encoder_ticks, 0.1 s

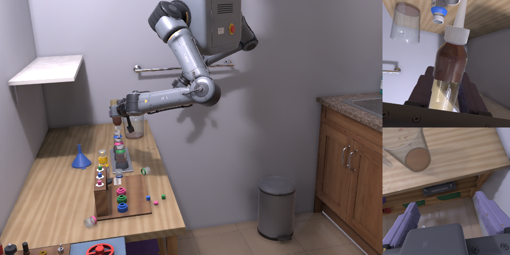R joints 0 65 -38 116 -24 -21 53, 404 -240 173, 48 43 -76, 67 -74 0, 94. L joints -46 9 25 124 -44 0 9, 325 268 238, 82 -45 -35, 49 87 6, 39. Torso joints 657. Base. Camera -899 1491 717, 53 -79 -31, -84 -55 -3
2045,2783,1614,3370,1769,1814,2647,94,1530,2154,2329,3464,1548,2051,2156,39,657,0,0,2048

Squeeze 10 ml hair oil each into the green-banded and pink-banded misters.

2045,2783,1614,3370,1769,1814,2647,94,1589,2138,2269,3454,1570,1983,2138,37,657,0,0,2048
